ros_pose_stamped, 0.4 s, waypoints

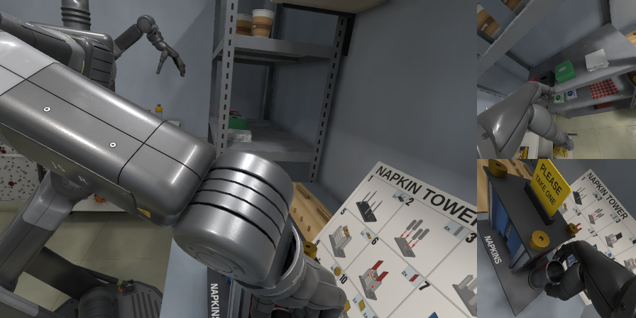R 220 -686 112, 0 0 -100, 98 18 0, 50, tips 15 13 124, 24 78 125, 6 78 125, -11 42 56, -22 42 51. L 338 424 401, 0 0 -100, -100 0 0, 96, tips 15 12 123, 21 -106 124, 4 -106 125, -13 -107 122, -28 -104 102. Base. Camera 39 -859 399, 46 83 -30, 88 -46 9
right_pose: {position: {x: 0.2197, y: -0.6856, z: 0.1122}, orientation: {x: -0.642, y: -0.767, z: 0.000, w: 0.001}}
right_gripper: {position: 0.0501}
right_thumb: {thumb_x: 0.0151, thumb_y: 0.0132, thumb_z: 0.1244}
right_index: {index_x: 0.0238, index_y: 0.0782, index_z: 0.1252}
right_middle: {middle_x: 0.0063, middle_y: 0.0784, middle_z: 0.1251}
right_ring: {ring_x: -0.0105, ring_y: 0.0424, ring_z: 0.0558}
right_little: {little_x: -0.0219, little_y: 0.0417, little_z: 0.0511}
left_pose: {position: {x: 0.3384, y: 0.4245, z: 0.4005}, orientation: {x: -0.708, y: 0.707, z: 0.001, w: 0.001}}
left_gripper: {position: 0.0960}
left_thumb: {thumb_x: 0.0150, thumb_y: 0.0120, thumb_z: 0.1231}
left_index: {index_x: 0.0211, index_y: -0.1056, index_z: 0.1242}
left_middle: {middle_x: 0.0040, middle_y: -0.1062, middle_z: 0.1253}
left_ring: {ring_x: -0.0126, ring_y: -0.1069, ring_z: 0.1215}
left_little: {little_x: -0.0282, little_y: -0.1044, little_z: 0.1022}
base: {forward: 0.0000, left: 0.0000, turn_left: 0.000}

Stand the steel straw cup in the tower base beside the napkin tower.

right_pose: {position: {x: 0.2087, y: -0.6934, z: 0.1880}, orientation: {x: -0.697, y: -0.717, z: 0.003, w: 0.002}}
right_gripper: {position: 0.0726}
right_thumb: {thumb_x: 0.0150, thumb_y: 0.0030, thumb_z: 0.1244}
right_index: {index_x: 0.0238, index_y: 0.0906, index_z: 0.1252}
right_middle: {middle_x: 0.0063, middle_y: 0.0909, middle_z: 0.1252}
right_ring: {ring_x: -0.0105, ring_y: 0.0401, ring_z: 0.0620}
right_little: {little_x: -0.0220, little_y: 0.0405, little_z: 0.0542}
left_pose: {position: {x: 0.3385, y: 0.4246, z: 0.4005}, orientation: {x: -0.708, y: 0.707, z: 0.001, w: 0.001}}
base: {forward: 0.0001, left: 0.0000, turn_left: 0.000}
